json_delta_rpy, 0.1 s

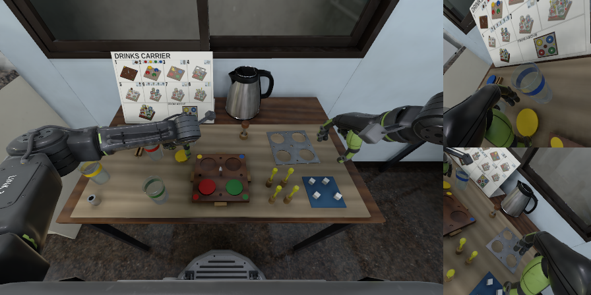R 391 -298 217, 1 0 -100, 97 25 1, 60, tips 15 9 124, 24 84 125, 6 84 125, -10 41 66, -22 39 59. L 508 155 56, 0 0 -100, -71 -71 0, 68, tips 15 -6 124, 24 -89 125, 7 -89 125, -10 -41 66, -21 -39 59. Base. Head 0 52. Camera 98 -1 587, 62 0 -78, 0 -100 0

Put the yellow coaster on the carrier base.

{"left": {"position": {"x": -0.2, "y": 0.2, "z": -2.9}}}
